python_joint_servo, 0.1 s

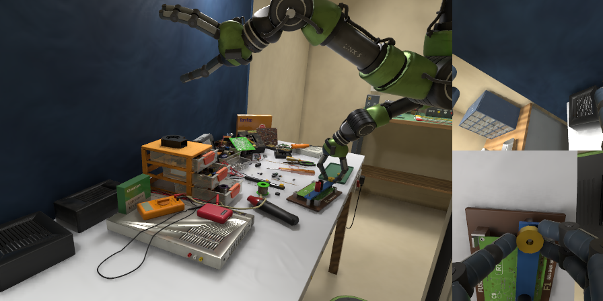R joints -26 -25 88 -36 -33 -125, 303 -152 60, 0 0 -100, -100 7 0, 20, tips 0 -19 146, 12 18 147, -12 19 147. L joints 35 -6 124 32 -75 7, 561 444 495, 93 35 -9, 12 -54 -83, 126, tips 0 75 145, 12 -74 147, -12 -74 147. Torso joints 833. Base. Camera 170 945 475, 45 -84 -30, -87 -49 3
right.servo_j([-0.447, -0.429, 1.542, -0.622, -0.572, -2.188])
right.gripper.move(0.020)
right.move_thumb(0.000, -0.019, 0.146)
right.move_index(0.012, 0.018, 0.147)
right.move_middle(-0.012, 0.019, 0.147)
left.servo_j([0.605, -0.103, 2.156, 0.561, -1.306, 0.118])
left.gripper.move(0.126)
left.move_thumb(0.000, 0.075, 0.145)
left.move_index(0.012, -0.074, 0.147)
left.move_middle(-0.012, -0.074, 0.147)
torso.move(0.833)
base.move(0.000, 0.000, 0.000)

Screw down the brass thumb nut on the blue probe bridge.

right.servo_j([-0.449, -0.430, 1.541, -0.625, -0.571, -2.182])
right.gripper.move(0.002)
right.move_thumb(0.000, -0.010, 0.142)
right.move_index(0.012, 0.012, 0.144)
right.move_middle(-0.012, 0.012, 0.145)
